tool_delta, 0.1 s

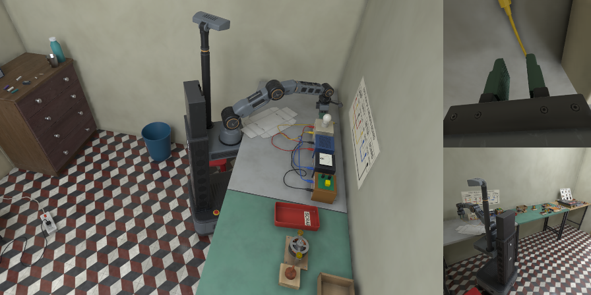R 671 1126 1501, 10 99 -2, -19 0 -98, 26. Base. Camera 1195, 0 69 72, 100 -1 0

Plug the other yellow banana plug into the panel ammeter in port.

R509501510500503497500 B500500500
